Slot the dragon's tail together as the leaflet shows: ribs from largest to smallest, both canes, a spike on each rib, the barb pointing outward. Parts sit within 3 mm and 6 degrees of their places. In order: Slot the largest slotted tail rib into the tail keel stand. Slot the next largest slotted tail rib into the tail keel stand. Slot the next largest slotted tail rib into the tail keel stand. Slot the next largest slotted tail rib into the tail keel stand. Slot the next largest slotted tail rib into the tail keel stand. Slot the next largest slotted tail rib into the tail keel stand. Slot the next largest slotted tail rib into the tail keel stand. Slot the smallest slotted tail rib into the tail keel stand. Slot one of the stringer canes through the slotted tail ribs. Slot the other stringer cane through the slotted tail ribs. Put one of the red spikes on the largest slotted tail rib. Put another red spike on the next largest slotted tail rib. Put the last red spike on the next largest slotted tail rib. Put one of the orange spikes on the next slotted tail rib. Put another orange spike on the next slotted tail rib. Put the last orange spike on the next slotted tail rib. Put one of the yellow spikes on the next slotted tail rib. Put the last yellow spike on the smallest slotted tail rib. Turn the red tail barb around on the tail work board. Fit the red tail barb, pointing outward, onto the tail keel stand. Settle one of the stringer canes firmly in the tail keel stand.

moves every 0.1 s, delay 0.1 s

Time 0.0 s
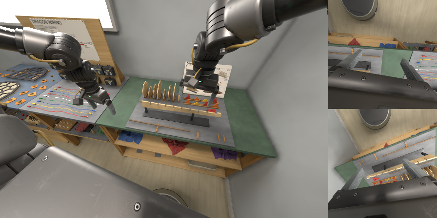C548 R536580336500600500406500535110e565484280 L426604344500600500406500535110e381505313

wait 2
L499500500
L496500500
L493500499501499499500
L490500499501498499500e490502490
L487500498501498499500e489502488
L485501498501498499500e487503487
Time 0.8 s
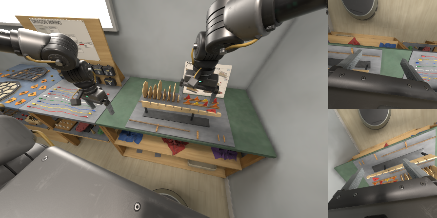C548 R536580336500600500406500535110e565484280 L424604344501600501406501534110e379506311

L485502497501497498500e484507485
L484504496501497497500e482510484
L483506495501498497500e481512482
L483508494501498496500e480515481
L485511492500498495500e480518481
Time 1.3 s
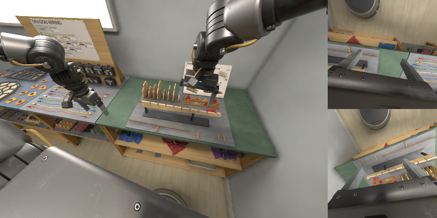C548 R536580336500600500406500535110e565484280 L416606343505600503405504530110e371510304

L488513491500499495500
L491516490500500494500
L495519490500501494500
L500521491500502493500e484532488
L505523491499504493500e485535491
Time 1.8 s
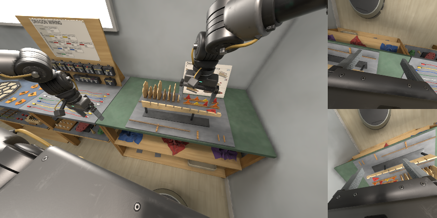C548 R536580336500600500406500535110e565484280 L411613339515599503405513529110e361521295

L511524491499506492500e487540494
L516525491499507492500e491540498
L522525493500509492500e495541503
L527525493500511492500e499540508
L532523495500513492500e503537514
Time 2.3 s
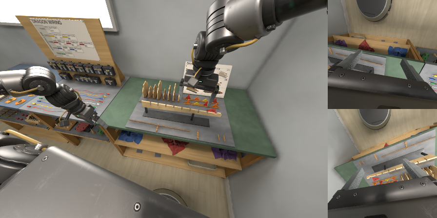C548 R536580336500600500406500535110e565483280 L417624334528596499411526538110e356540293

L535521496500514492500
Re499500500 L537518497501516493500e510531521
L538515498502518495500e513527525
L539512499503519496500e517523529
L539511499504521497500e521518533
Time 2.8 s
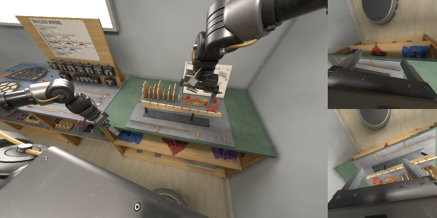C548 R536580336500600500406500535110e565483280 L433634332539592492427536559110e359556301

L535508500504520498500e522512532
L531505502505521500500e523506532
L526503503505521501500e524498532
L522501505506521502500e526494532
L518499506507520504500e527489531
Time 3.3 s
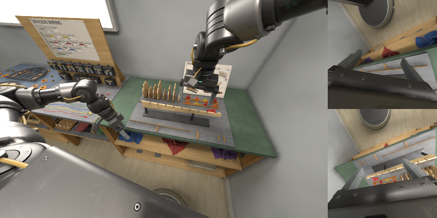C548 R536580336500600500406500535110e565484280 L449638333537592485454532583110e371562317

L514498507507519505500e526487528
L510497509507518506500e525480526
L505496511507517506500e523479523
L501493512507516507500e521477520
L499492512507515507500e521476516
